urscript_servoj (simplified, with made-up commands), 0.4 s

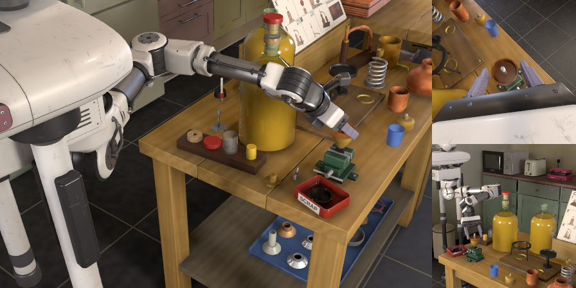R joints -35 97 90 110 -56 -64 114, 831 -216 141, 67 -24 -70, -34 -94 -1, 68. Torso joints 483. Base. Camera -134 -722 802, 59 58 -56, 70 -72 -1
servoj([-0.6091, 1.6965, 1.5705, 1.9185, -0.9755, -1.1213, 1.9963])
rq_move(98)
set_torso([0.483])
set_base([0.000, 0.000, 0.0000])

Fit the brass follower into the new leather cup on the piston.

servoj([-0.6618, 1.7649, 1.4943, 1.9781, -1.0678, -1.1607, 2.0040])
rq_move(173)
set_base([0.000, 0.000, -0.0001])
